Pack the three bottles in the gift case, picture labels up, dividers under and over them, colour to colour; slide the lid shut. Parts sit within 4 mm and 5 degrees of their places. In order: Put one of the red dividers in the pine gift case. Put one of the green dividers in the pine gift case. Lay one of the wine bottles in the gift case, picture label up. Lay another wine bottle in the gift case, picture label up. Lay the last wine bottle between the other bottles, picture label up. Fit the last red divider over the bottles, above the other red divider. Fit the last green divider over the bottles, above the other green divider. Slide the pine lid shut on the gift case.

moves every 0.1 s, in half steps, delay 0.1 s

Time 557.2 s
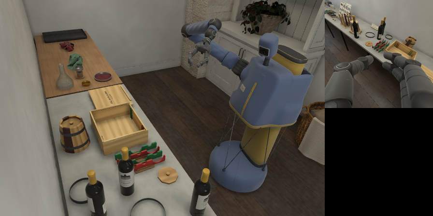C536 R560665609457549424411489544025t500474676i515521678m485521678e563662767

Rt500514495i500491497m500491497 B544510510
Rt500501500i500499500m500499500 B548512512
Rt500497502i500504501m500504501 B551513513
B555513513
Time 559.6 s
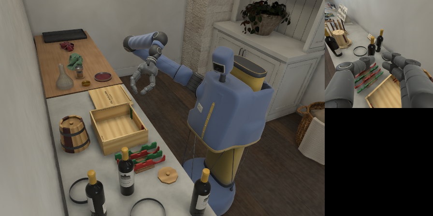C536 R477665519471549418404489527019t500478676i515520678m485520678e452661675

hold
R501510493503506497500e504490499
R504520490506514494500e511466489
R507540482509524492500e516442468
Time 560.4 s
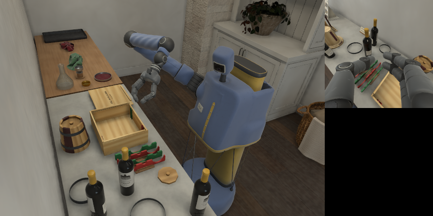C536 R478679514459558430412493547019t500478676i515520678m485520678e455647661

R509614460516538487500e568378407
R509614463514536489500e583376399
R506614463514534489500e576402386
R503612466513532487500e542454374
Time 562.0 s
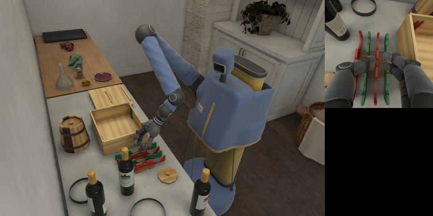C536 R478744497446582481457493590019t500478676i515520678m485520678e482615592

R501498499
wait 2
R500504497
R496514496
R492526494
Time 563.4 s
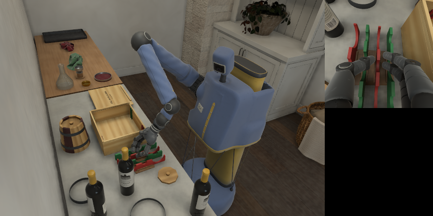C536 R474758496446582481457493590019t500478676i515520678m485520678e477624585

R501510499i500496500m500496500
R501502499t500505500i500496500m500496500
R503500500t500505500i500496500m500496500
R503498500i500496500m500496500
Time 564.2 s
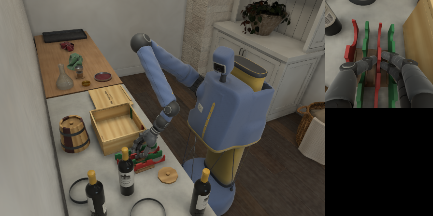C536 R474761495446582481457493590007t500485677i515515678m485513678e476625584

Rt500530483i500477489m500478489
Ri500477489
hold
hold
R503492500
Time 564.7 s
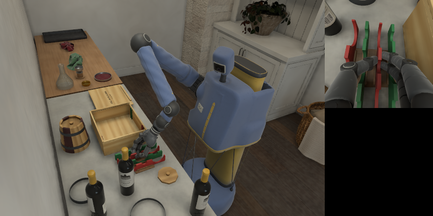C536 R474761495446582481457493590003t500488676i515513677m485512677e476625584

R503482500497500500500
R503466500
R503450503496500499500
R499432507
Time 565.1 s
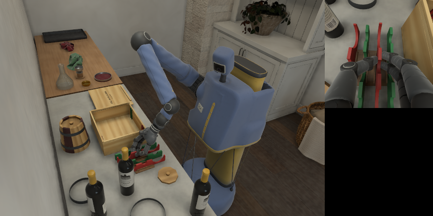C536 R474757496446582480457494590003t500488676i515513677m485512677e476624586

R490418513e511464562
R480412525e511462579
R469414542e502470596
R452426562e491482613
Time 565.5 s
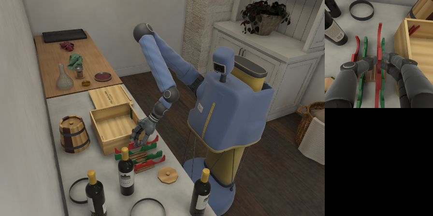C536 R471740500446582479457495590003t500488676i515513677m485512677e479616600

R440440573e482494622
R434458582e479506622
R433472583e477516619
R439492577e475524603
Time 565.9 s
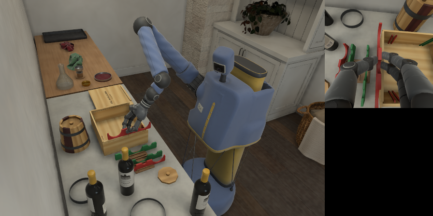C536 R458729516447582478457496590003t500488676i515513677m485512677e476614625

R450508563e475528580
R466518545e480526554
R484518524
R496510510
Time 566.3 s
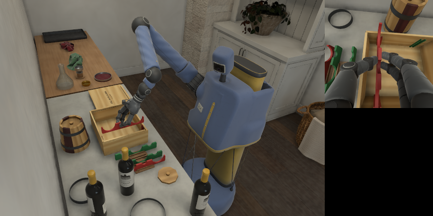C536 R448731529447582478457496590003t500488676i515513677m485512677e472619643

hold
hold
hold
R503502497
R501506496501500501500
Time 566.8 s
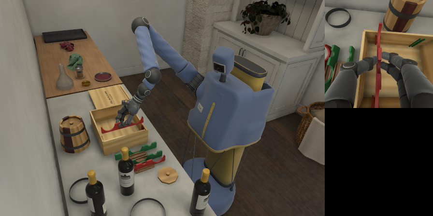C536 R447732530446582479457495590003t500488676i515513677m485512677e471620644

R500514494504500501500
R501520493506502503500
R501524493
R501524496504500501500
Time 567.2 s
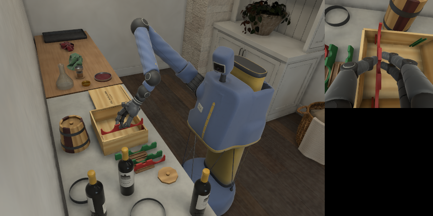C536 R447735529446582481458493590003t500488676i515513677m485512677e470620639

R503524500
R503526500
R503528500496498499500e483520506
R503528500492494497500
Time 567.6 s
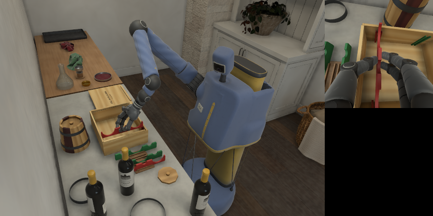C536 R447741528445582483458491590003t500488676i515513677m485512677e468622635

R503524503487490493500
R501522504482484490500t500528485i500477489m500478489
R500522503477482489500
R500522503475482489500
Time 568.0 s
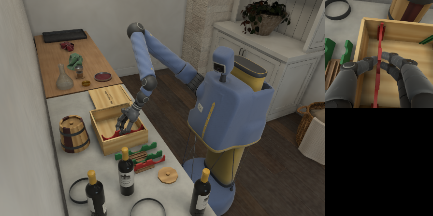C536 R447747529450582472452501587003t500488676i515513677m485512677e463630646

R501526501476482487500
R501528501479484490500
R501534501483486491500e481578580
R500534500487490493500t500530483i500479491m500480491
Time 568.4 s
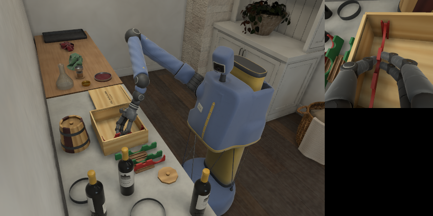C536 R446753529461580454443518580003t500486677i515512676m485511676e456647667

R501532499493494496500
R503528500496496499500
R504520499
R503512500
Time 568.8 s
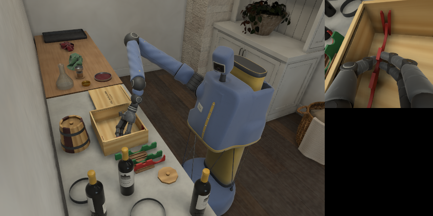C536 R446760529465578448440524576003t500486677i515512676m485511676e454656673

R501504499499498499500
hold
hold
Rt500517492i500490496m500490496
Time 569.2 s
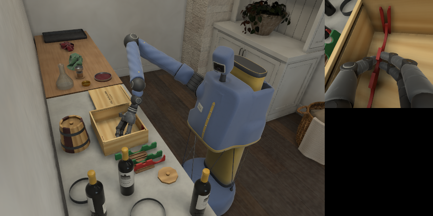C536 R446762529466578447439525576003t500486677i515512676m485511676e453658674

Rt500501500i500499500m500499500
Rt500499500i500501500m500501500
Rt500498500i500503500m500503500
Rt500497499i500504500m500504500
Rt500497499i500504500m500504500
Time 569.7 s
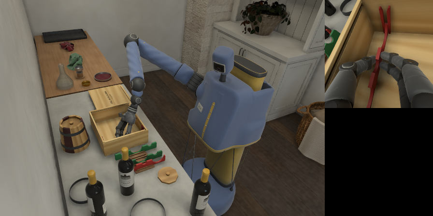C536 R446762529466578447439525575009t500482678i515514676m485513676e453658674

hold
Rt500497500i500501501m500502501
R503494500t500499500i500502501m500502501
R503488500i500502501m500503501
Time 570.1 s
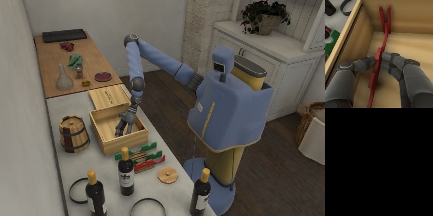C536 R446762529466577447439525575016t500479677i515517677m485516677e453658674

R503474500i500502501m500502501
R501456499m500502501
R501438499500502500500e521468513
R501420499e528458514
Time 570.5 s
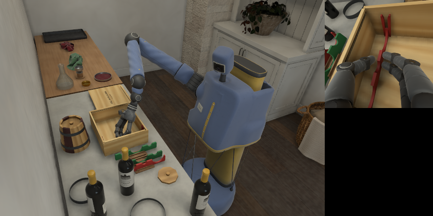C536 R446756529466577446439526575018t500479677i515519678m485519678e454656676

R507406496501502501500e531452512
R511400492504502501500e531448503
R528402480507504501500i500501500m500501500e533430473
R551414466511506500500e534412438
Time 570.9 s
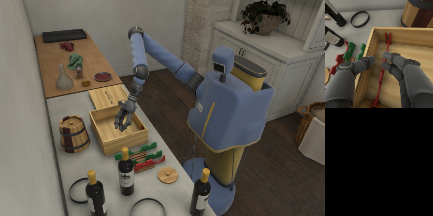C536 R447736528465578448440524577018t500479677i515519678m485519678e461645677

R574438452516508502500e525418403
R588464444517510500500
R598486440517510500500
R598500440517510500500
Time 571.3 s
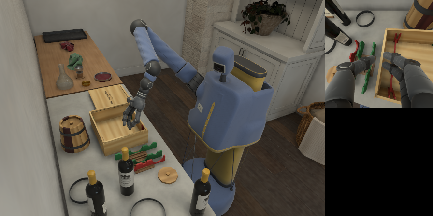C536 R463725518462583459445516582019t500479677i515520678m485520678e467627657

R601512440516510502500e542438352
R598524440516508502500e546450350
R595534443516508502500e548464349
R588544447516508499500e543480353
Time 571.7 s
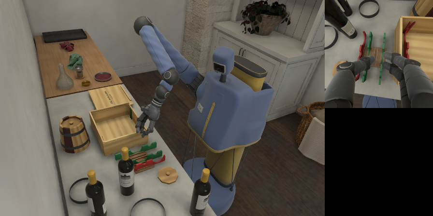C536 R484729506459586471451506587019t500479677i515520678m485520678e477613625

R579556452514508500500
R560554464511508500500
R535544479508506500500
R517524492
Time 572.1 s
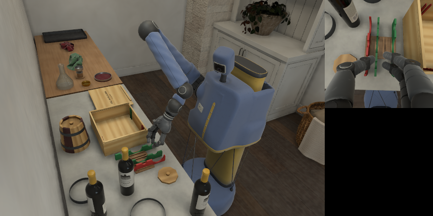C536 R498740497457589482457497590019t500479677i515520678m485520678e486610595

R507508499501500499500
R504500499
hold
R503498497
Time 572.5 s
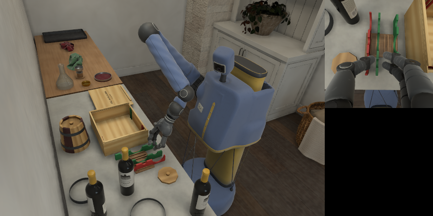C536 R499743497458589483457496590019t500479677i515520678m485520678e487612590

hold
R501500499
R500508500
R497516497
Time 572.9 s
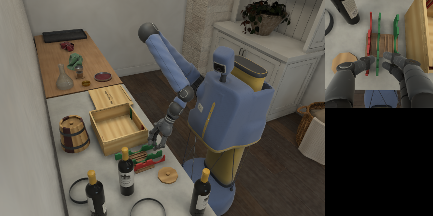C536 R499743496458589483457496590019t500479677i515520678m485520678e487612590

R496530496501500501500
R494540494e489522474
R494540494e487522479
R496534499e486520483
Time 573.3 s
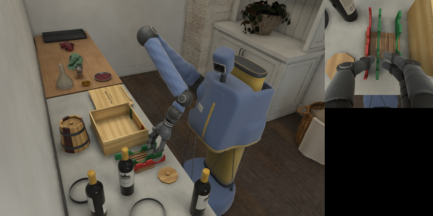C536 R497750496457589484457496590019t500479677i515520678m485520678e485615586

R499530499e486520483
R501528499
R501526499
R500524500t500506500i500495500m500495500
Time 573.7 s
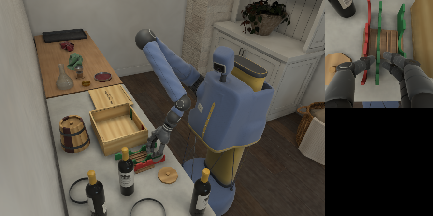C536 R497757495457589484457495590019t500479677i515520678m485520678e483619582

R500518500
R501510499t500506500i500495500m500495500
Rt500506500i500495500m500495500
R504500499t500506500i500495500m500495500
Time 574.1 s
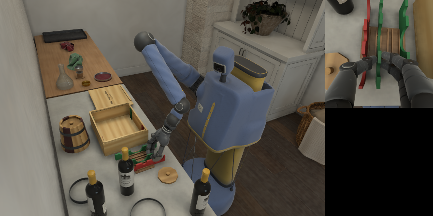C536 R496761496457589484457496590008t500485677i515515678m485515678e482622580

Rt500501499i500499500m500498500
Rt500513494i500491496m500491496
R503498500t500524487i500482492m500482492
R503492500t500531482i500476488m500476488
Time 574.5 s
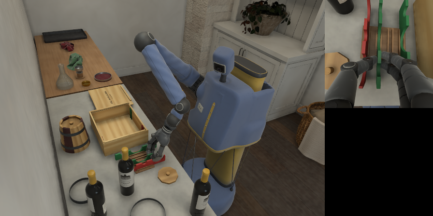C536 R496761495457589484457496590004t500487677i515514678m485513678e482622579

R503482500
R503468500
R501454499
R501446499e511474531
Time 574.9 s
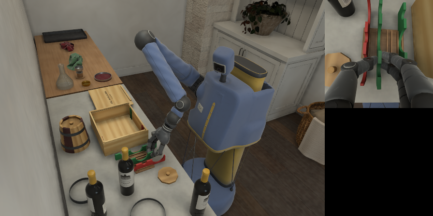C536 R497757496457589484457496590003t500488676i515513678m485513678e482620582

R503446500e513472533
R504456499500498500500e508480526
R501470499
R501484499
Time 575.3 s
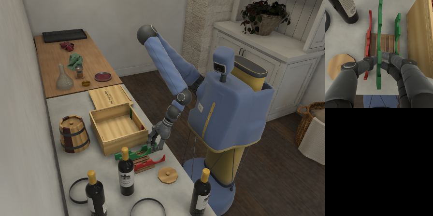C536 R497747496458589483456496590003t500488676i515513678m485513678e485614588

hold
hold
R503498500
R503494500
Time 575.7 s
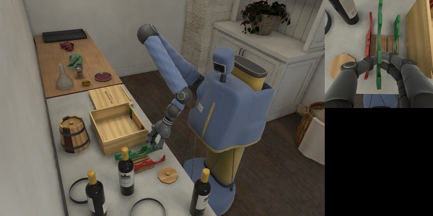C536 R497746495458589483456496590003t500488676i515513678m485513678e485614589

R503484500e499490499
R503472500e499476499
R503460500e497464497
R503452500e497458500
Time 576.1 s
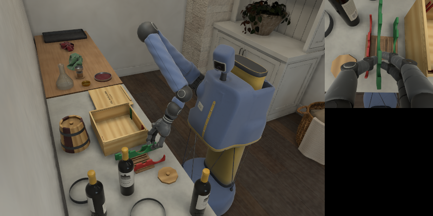C536 R497742496457589483456496590003t500488676i515513678m485513678e486610589

R501442499e499454504
R501444499e499456504
R503452500e497458500
R504454499e499458499
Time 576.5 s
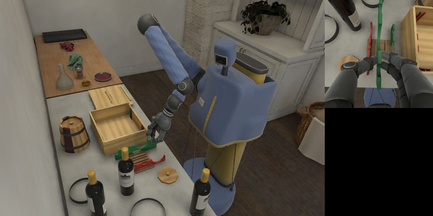C536 R496730496457589483456496590003t500488676i515513678m485513678e486600590

R504454499e497460500
R504458499e496462499
R503454500e496460499
R501452499e497458500
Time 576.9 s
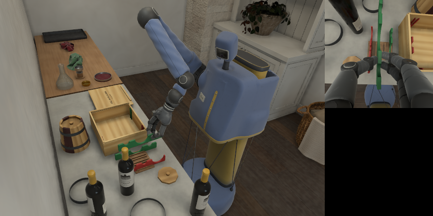C536 R497721496458589483456496590003t500488676i515513678m485513678e486591590

R501452499e497458500
R503456500e496460499
R503456500e496460499
R504456499e497460497
